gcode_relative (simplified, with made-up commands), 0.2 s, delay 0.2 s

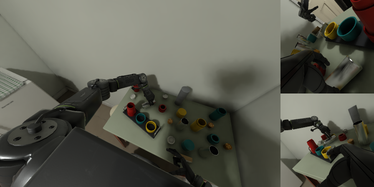R 198 -88 102, -17 92 -34, 98 18 0, 81, tips 13 -11 103, 20 89 104, 5 90 105, -8 34 55, -18 33 50. L 528 126 58, 16 -13 -98, 62 78 0, 55, tips 12 -5 105, 20 -73 105, 5 -72 105, -8 -34 55, -18 -33 50. Base. Head 23 52. Camera 122 30 678, 57 24 -78, 39 -92 0

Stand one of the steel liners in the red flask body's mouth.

T2 G91 G1 X1.4 Y-1.2 Z-11.0 A0.0 B0.0 C0.0 S47.0
T2 M100 (thumb) -0.1 -3.9 0.0
T2 M100 (index) 0.2 6.1 -0.8
T2 M100 (middle) 0.0 5.1 0.0
